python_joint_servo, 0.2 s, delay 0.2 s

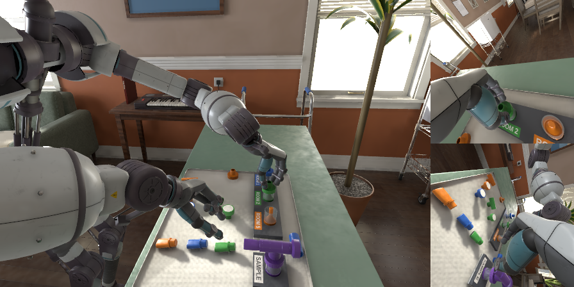R joints 100 73 -104 122 64 -19 -44, 630 -238 147, 64 -1 -77, 1 100 0, 24, tips 21 27 153, 22 89 155, 9 54 93. L joints 83 22 -75 92 28 -102 102, 774 28 100, 0 -2 -100, -75 -66 1, 29, tips 22 -33 153, 30 -83 154, 6 -83 154. Torso joints 485. Base. Camera 702 -713 592, -14 89 -43, 99 14 -3
right.servo_j([1.746, 1.277, -1.809, 2.133, 1.123, -0.330, -0.773])
right.gripper.move(0.024)
right.move_thumb(0.021, 0.027, 0.153)
right.move_index(0.022, 0.089, 0.155)
right.move_middle(0.009, 0.054, 0.093)
left.servo_j([1.448, 0.385, -1.317, 1.598, 0.481, -1.775, 1.782])
left.gripper.move(0.029)
left.move_thumb(0.022, -0.033, 0.153)
left.move_index(0.030, -0.083, 0.154)
left.move_middle(0.006, -0.083, 0.154)
torso.move(0.485)
base.move(0.000, 0.000, 0.000)

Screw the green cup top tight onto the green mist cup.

right.servo_j([1.748, 1.277, -1.808, 2.135, 1.124, -0.330, -0.774])
right.gripper.move(0.025)
right.move_index(0.022, 0.088, 0.155)
right.move_middle(0.009, 0.054, 0.092)
left.servo_j([1.439, 0.318, -1.285, 1.522, 0.475, -1.917, 1.930])
